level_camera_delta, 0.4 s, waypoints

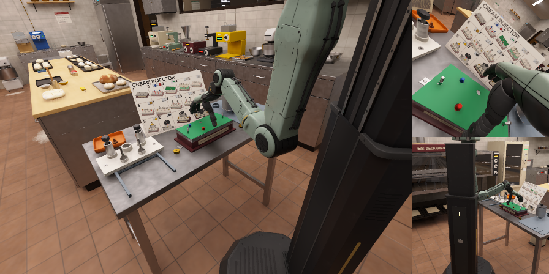R -41 436 874, -3 100 5, -63 -6 77, 115, tips 20 -29 138, 28 141 139, 5 142 140, -16 142 135. Base. Camera 535, -3 53 85, 100 6 0

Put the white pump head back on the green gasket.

R438468469500500500500t500500500i500500500m500500500r500501500 B500500500
